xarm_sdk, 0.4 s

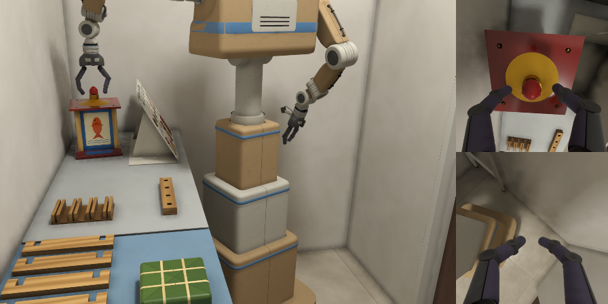R 122 -333 791, 41 -1 -91, 25 -96 12, 21, tips 0 -19 146, 0 19 147. L 457 423 1034, 2 1 -100, -19 -98 -1, 69, tips 0 43 146, 0 -43 147. Base. Camera -1170 936 1341, 77 -55 -32, -58 -81 2
right.set_servo_cartesian([122.2, -333.1, 791.0, 172.6, -22.9, 17.4])
right.set_gripper_position(142)
right.move_thumb(0.0, -19.0, 146.0)
right.move_index(0.0, 18.7, 146.5)
left.set_servo_cartesian([457.1, 423.3, 1034.1, -179.2, -0.9, -11.1])
left.set_gripper_position(464)
left.move_thumb(0.0, 42.9, 145.8)
left.move_index(0.0, -42.6, 146.6)
base.move(0.0, 0.0, 0.0)

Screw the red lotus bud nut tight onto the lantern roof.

right.set_gripper_position(141)
right.move_index(0.0, 19.1, 146.5)
left.set_servo_cartesian([456.6, 423.3, 1048.0, -179.2, -0.9, -11.0])
left.set_gripper_position(472)
left.move_thumb(0.0, 43.0, 145.6)
left.move_index(0.0, -43.2, 146.6)
